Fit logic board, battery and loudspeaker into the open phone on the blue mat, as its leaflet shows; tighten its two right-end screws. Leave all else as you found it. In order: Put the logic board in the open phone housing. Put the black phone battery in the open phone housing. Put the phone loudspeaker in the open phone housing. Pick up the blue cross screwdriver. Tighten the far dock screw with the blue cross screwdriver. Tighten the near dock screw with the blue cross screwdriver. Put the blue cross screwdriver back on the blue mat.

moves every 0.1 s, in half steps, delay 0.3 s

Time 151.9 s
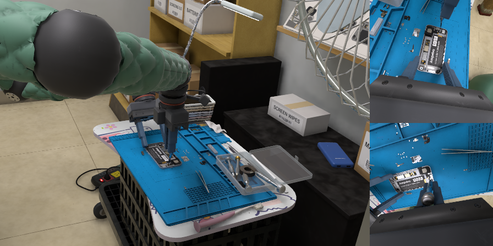C526 R498641499501600500535500406010e464543386 L488651525530574439411499455056e360642607

R496500497500576500500
R496500497501576502500e499514503
R496500497501578502500
R496500497501576502500
R496500497502578499500e499516503
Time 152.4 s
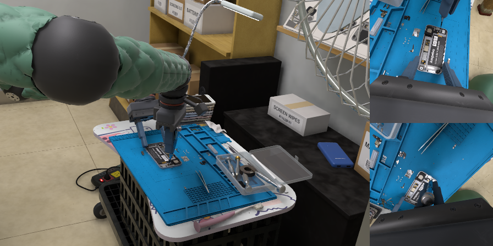C526 R498641499501600500465500406010e464544385 L488651525530574440410499455056e360642607

R497500499502572499500
R496500500500558500500
R497498499501542502500
R497496499501522502500
R498494501
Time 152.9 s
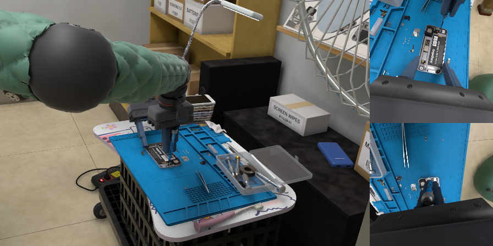C526 R498641498501600500412500452010e463546383 L488651525530574440410499455056e360642607

R498490501
R500488500
hold
hold
hold
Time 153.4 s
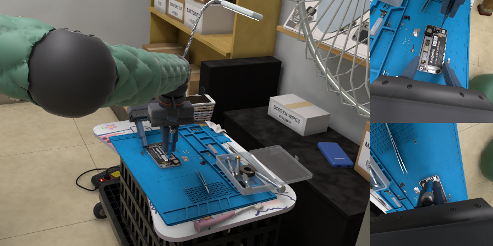C526 R497641498500600500404500470010e463548383 L488651525530574439410499455056e360642607

Re505486513
Re509462516
Re511448526
Re510452527
Re508446528 Le502498495
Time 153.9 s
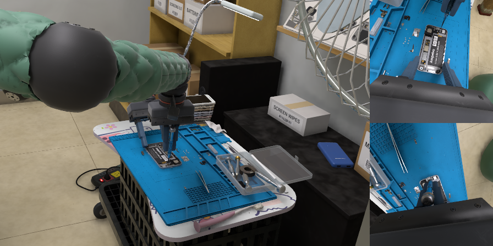C526 R498640498500600500405500470010e463546383 L488651525530574440410499455056e360642607

Re507450530 Le505502497
Re505470522
R499496498
hold
hold
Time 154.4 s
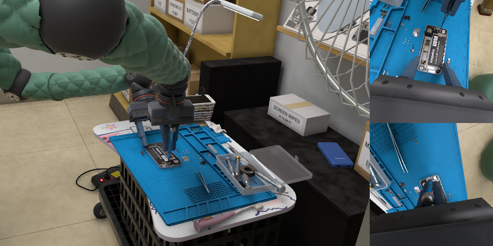C526 R498640498500600500405500470010e465530389 L488651525530574439410499455056e360642607

hold
R497498499500478500500
R497500499500452500500e501506506
R500500500499424498500
R501498502499402498500e502510508
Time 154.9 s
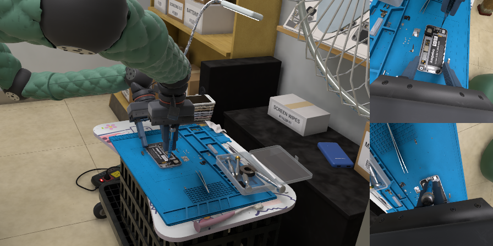C526 R498640498500600500405500470010e466528390 L488651525530574440410499455056e360642607

R501496502500392500500e502508508
R501498502500390500500
R501498502500390500500e502514508
R501496502500388500500e502510508
R498496501500390500500e501504506
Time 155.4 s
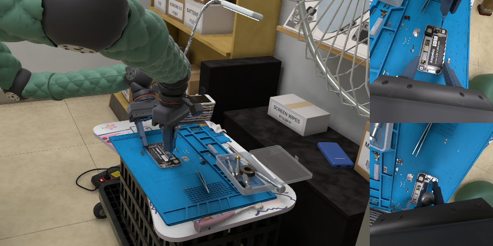C526 R498640499500600500459500409010e466528391 L488651525530574440410500455056e360642607

R496498502500392500500
R496496502500388500500e502508508
R498496501500390500500
R496496502502390499500e502510508
R496498500500390500500
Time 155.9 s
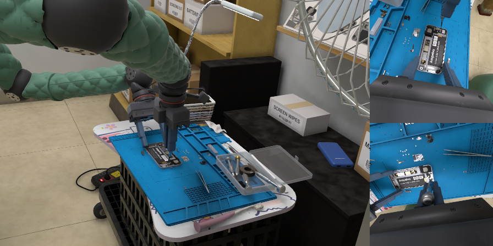C526 R498640500500600500557500418010e466529391 L488651525530574439410499455056e360642607

R496496500499392498500e501506506
R495498498499388498500
R496496497502388499500e501504506
R498496496500392500500 Le504502495
R496496497500390500500
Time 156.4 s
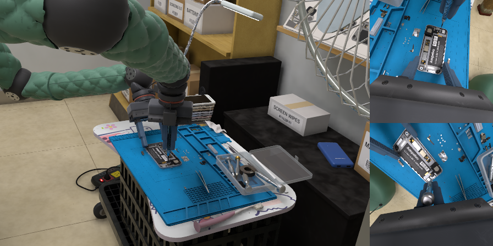C526 R497640500500600500600500508010e466529391 L488651525530574439410499455056e360642607

R496496497500390500500
R495500496500390500500e501514502
R498496496502390499500
R498496496502390499500e501506502 Le504500495
R498498496499388498500
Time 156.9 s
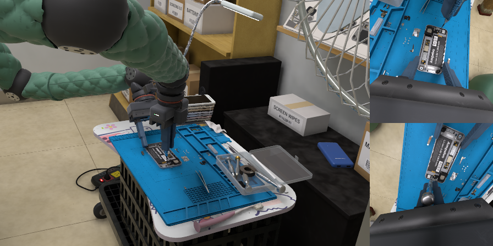C526 R496640500500600500545500589010e466528391 L488651525530574439410499455056e360642607

R501496497499388498500e501506506
R500500496500394500500
R500502496500414500500e501514502
R499500498500438500500
R499502498500466500500
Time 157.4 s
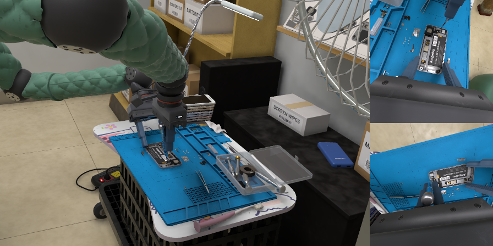C526 R497640499500600500446501584010e466528390 L488651525530574439410499455056e360642607

R499504498
R499500498
R499500498502504499500
R497500499502518499500e501506506 Le504504495
R498500501500536500500
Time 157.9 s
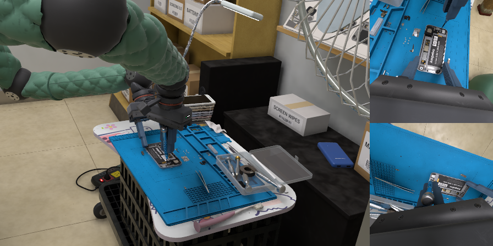C526 R497641499500600500418500557010e466529390 L488651525530574439410499455056e360641607

R498500501500558500500
R498500501500574500500e501512506
R498500501500582500500e501506506
R498500501500584500500
R498500501500586500500e502510508
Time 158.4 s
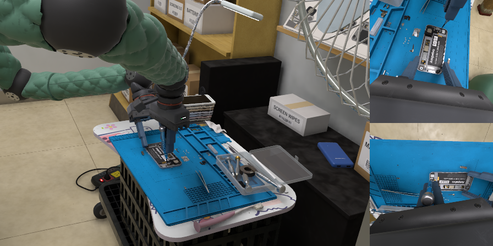C526 R496641499500600500436500577010e466529390 L488651525530574439411499455056e360642607

R498500501500584500500
R500500500500584500500e500508509
R500500500500582500500
R500500500500584500500e502512508
R500500500500584500500e500510509
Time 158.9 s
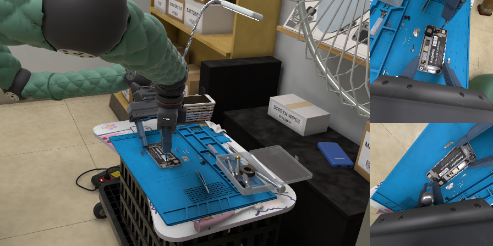C526 R496641500500600500515500599010e466529391 L488651525530574440410499455056e360642607

R500500500500584500500
R502500499501584502500e504512507
R502500499501584502500
R502500499500578500500e504510507
R499500498500548500500
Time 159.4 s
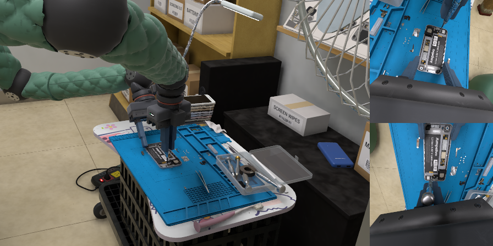C526 R497641500501600500580500560010e466530391 L488651525530574439410499455056e360642607

R499500498500518500500
hold
hold
R499500498500518500500
R499500498500532500500
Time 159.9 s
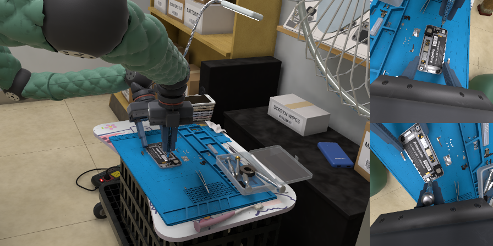C526 R497641500500600500598500519010e466530391 L488651525530574439410499455056e360642607

R499500498500524500500
Re502504508
hold
hold
hold
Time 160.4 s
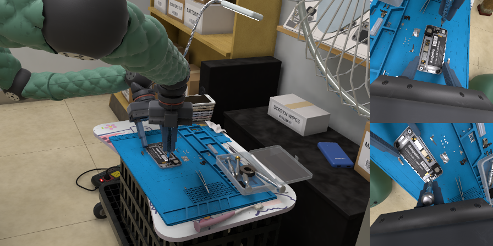C526 R497641500500600500600500503010e466530391 L488651525530574439410499455056e360642607

R496496497
R496494497
hold
hold
R499498498
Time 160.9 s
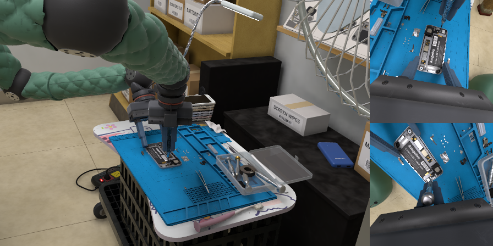C526 R497641500500600500600500503010e466529391 L488651525530574439410499455056e360642607

R499500498
hold
R499500498500502500500
R500500500500516500500
R500500500500532500500
R499500498500552500500e503510505
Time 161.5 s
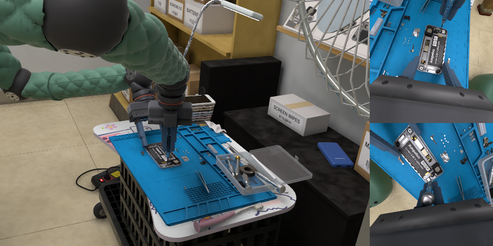C526 R497641500500600500600500503010e466529391 L488651525530574439410499455056e360642607

R501500497500568500500
R501500497500574500500e503510505
R501500497500576500500
R501500497500576500500e503510505
R500500496500576500500
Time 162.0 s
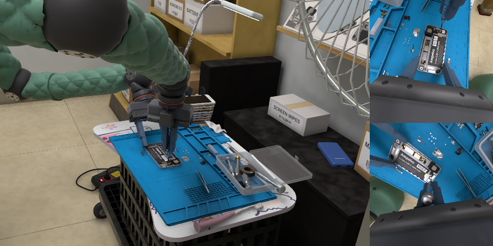C526 R497641500500600500594500467010e466530391 L488651525530574439410499455056e360642607

R498500496500576500500e503510505
R498500496500578500500
R498500496500578500500e503510505
R498500496500576500500
R498500496500576500500e503510505
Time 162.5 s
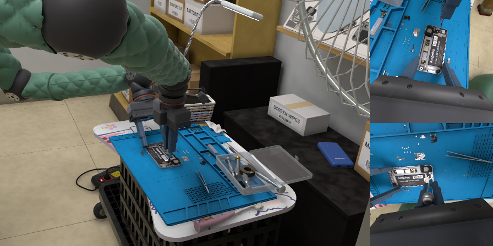C526 R498641500500600500551500414010e466530390 L488651525530574439410499455056e360642607

R498500496501576502500e503508505
R498500496501576502500
R496500497500574500500e503510505
R496500497500576500500
R496500497500576500500e503510505
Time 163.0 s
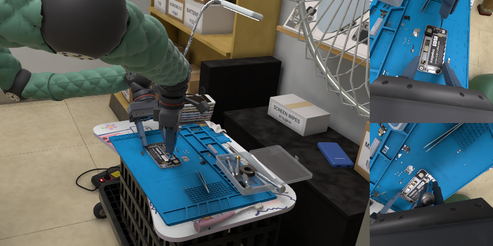C526 R498641499500600500481500402010e466530390 L488651525530574439410499455056e360642607

R496500497500576500500
R496500497500574500500e502508504
R496500497501560502500
R497500499501544502500
R497496499500522500500
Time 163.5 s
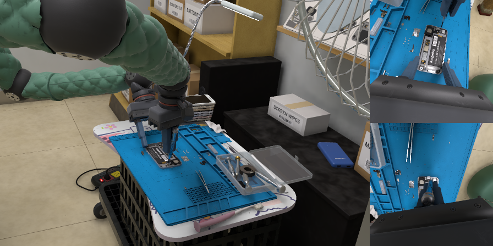C526 R498641499501600500421500438010e466530390 L488651525530574439410499455056e360642607

R497494499
R499490498
R499488498
hold
hold
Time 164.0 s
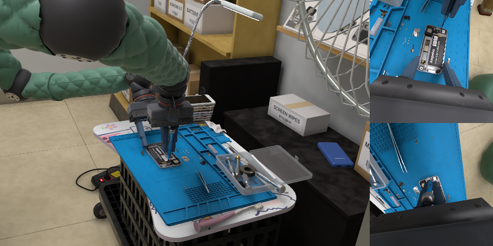C526 R497641498500600500406500467010e465530389 L488651525530574439410499455056e360642607

hold
R500500500500476500500e502506508
R502502499500448500500
R503500501500422500500e503508510
R501498502500404500500
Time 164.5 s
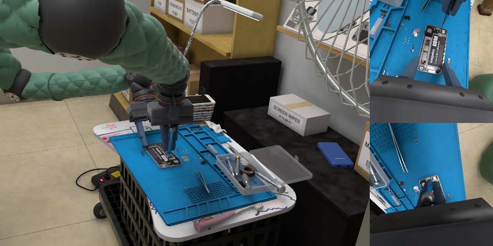C526 R497640498500600500406500465010e465530389 L488651525530574439410499455056e360642607

R501496502500396500500e503506510
R500498500500392500500
R499496503499390498500e502506508
R499496503501392497500e502506512
R499496503500392500500
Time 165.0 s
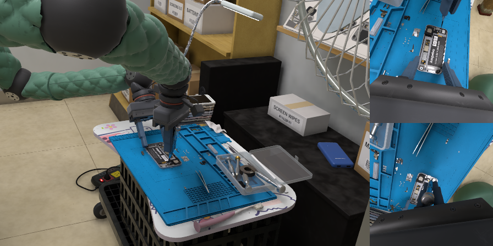C526 R498640499500600500462500408010e466530390 L488651525530574439410499455056e360642607

R498496501500392500500e501506506
R496496502500392500500
R496496502500392500500e502510508
R496498502500394500500e501504506
R496496500499392498500
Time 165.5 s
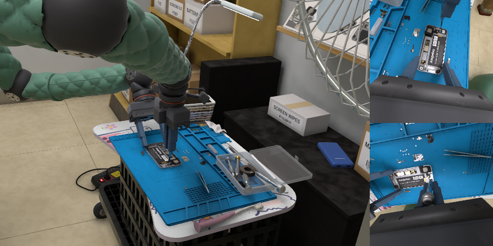C526 R498640500500600500559500419010e466529390 L488651525530574439410499455056e360642607

R496496500499390498500e502510508
R497496499500392500500
R496496497500392500500e501504506
R495498496502392499500
R496496497502394499500e500506500
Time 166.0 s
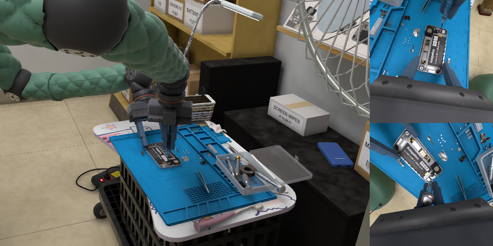C526 R497640500500600500600500496010e466529391 L488651525530574439410499455056e360642607

R496498497500392500500
R496496497499394498500e501504506
R498498496499392498500
R500496496500394500500e500506500
R498496496500392500500
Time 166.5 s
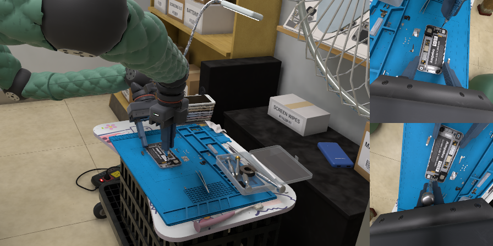C526 R496640500500600500547500588010e466529390 L488651525530574440410499455056e360642607

R498498496500392500500e501510502
R500502496500394500500e501508506
R503500496502408499500
R498502496500428500500
R499500498500458500500
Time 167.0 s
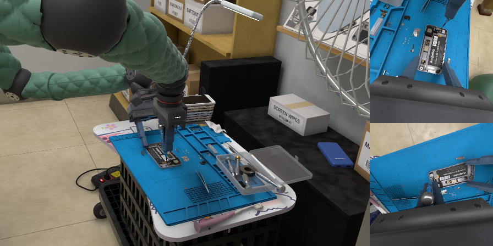C526 R496640499500600500451500587010e466529390 L488651525530574440410499455056e360642607

R499502498
R499502498
hold
R497500499500514500500e502506508
R497500499500532500500
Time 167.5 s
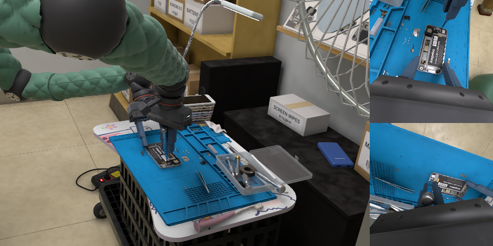C526 R497641499500600500418500557010e466530389 L488651525530574440410499455056e360642607

R497500499500554500500e502508508
R497500499500572500500
R498500501500582500500e504510507
R498500501500584500500
R498500501500584500500e504510507
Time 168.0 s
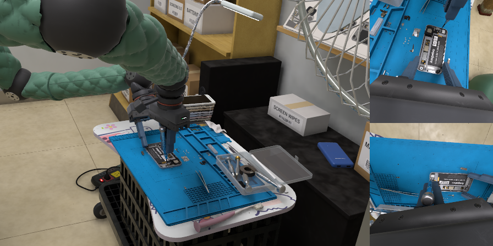C526 R496641499500600500438500579010e466529390 L488651525530574440410499455056e360642607

R498500501500584500500
R498500501500582500500e503510510
R500500500500582500500
R501500502500584500500e503510510
R501500502500580500500
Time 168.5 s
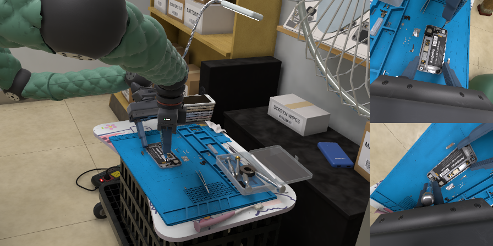C526 R496641499500600500504500600010e466530390 L488651525530574439411499455056e360642607

R500500500500568500500e502508508
R500500500502552499500
R500500500500530500500
hold
hold
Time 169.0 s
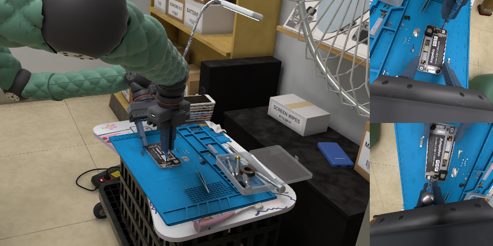C526 R496641500500600500573500568010e466530391 L488651525530574440411499455056e360642607

R500496500
R502494499
hold
hold
R497498499
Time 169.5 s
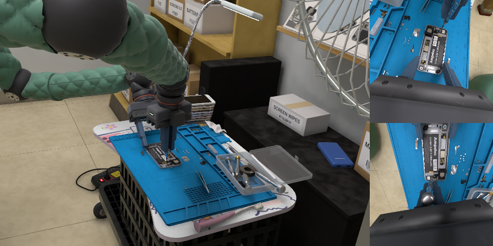C526 R497641500500600500579500562010e466530391 L488651525530574440411499455056e360642607

R497500499
hold
R499500498500504500500
R499500498500516500500
R499500498500532500500
R499500498500554500500e502508508
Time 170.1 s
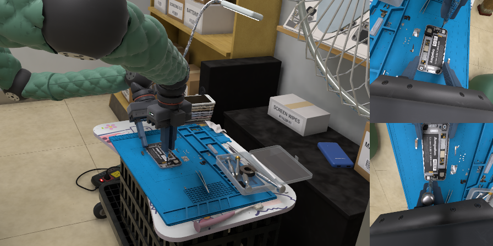C526 R497641500500600500579500561010e466530391 L488651525530574440411499455056e360642607

R500500500500570500500
R502500499500576500500e502508508
R502500499500578500500
R501500497500578500500
R501500497499578498500e502508504
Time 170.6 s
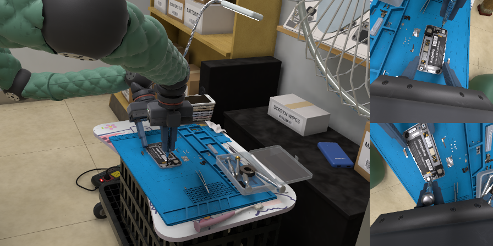C526 R497641500500600500598500522010e466530391 L488651525530574440411499455056e360642607

R501500497500578500500
R501500497500576500500e502506508
R501500497500578500500
R501500497500578500500
R501500497502578499500e500512500
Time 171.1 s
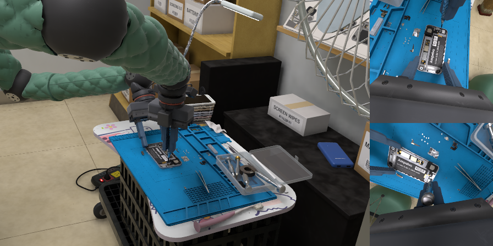C526 R497641500500600500587500451010e466531391 L488651525530574440411499455056e360642607

R501500497502578499500
R499500498500576500500
R498500496500578500500e502508508
R498500496500578500500
R498500496500578500500
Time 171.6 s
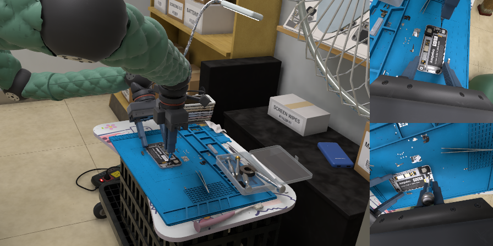C526 R498641499500600500534500406010e466531390 L488651525530574440411499455056e360642607

R498500496500576500500e500508500
R498500496500576500500
R498500496500578500500
R498500496499578498500e503508505
R498500496499576498500
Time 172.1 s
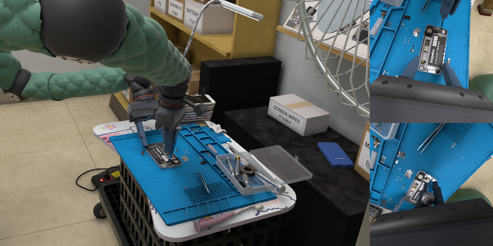C526 R498641499499600500462500407010e466531390 L488651525530574440411499455056e360642607

R496500497500574500500
R499500498502562499500e500506500
R499500498502546499500
R499496498500524500500
R499494498
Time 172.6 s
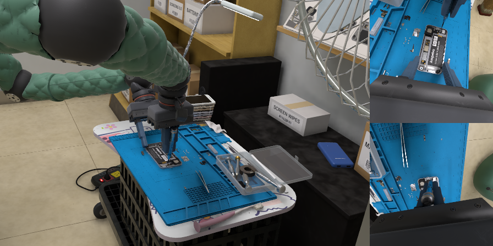C526 R497641498500600500412500453010e465532389 L488651525530574440411499455056e360643607

R500490500
R500488500
hold
hold
hold
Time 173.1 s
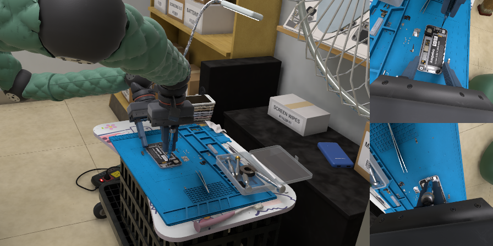C526 R497641498500600500406500467010e465531389 L488651525530574440411499455056e360643607

R499500498500476500500
R499500498499448498500
R502500499499422498500e502504508
R503498501500402500500
R501496502500394500500e502506508
R498498501500392500500
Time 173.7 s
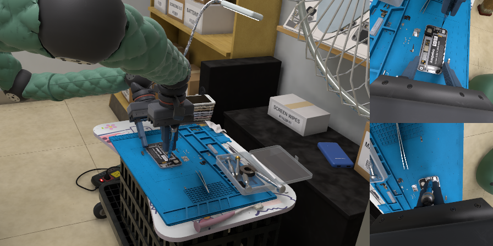C526 R498640498500600500413500450010e465531389 L488651525530574440411499455056e360643607

R499496503500392500500e504504512
R499498503500394500500
R499496503500392500500e502506508
R498498501500392500500
R496496502500394500500e502506508
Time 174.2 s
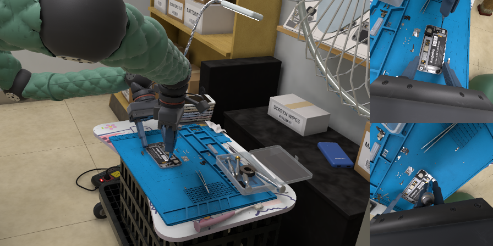C526 R498640499500600500492500400010e466530390 L488651525530574440411499455056e360642607

R496496502500394500500
R496496502501390497500e502504508
R496498500502392499500
R496496500500394500500e504508507
R496496497499392498500
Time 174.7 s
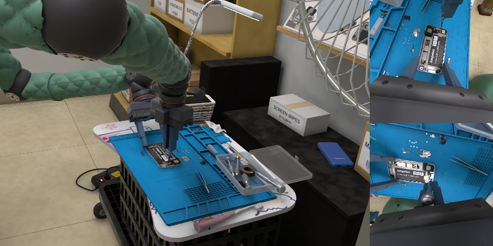C526 R498640500500600500580500440010e466530390 L488651525530574440411499455056e360642607

R496496497499390498500e503506505
R496498497500392500500e502504508
R497496499500394500500
R496496497500392500500e502508504
R495498496500392500500e500506504
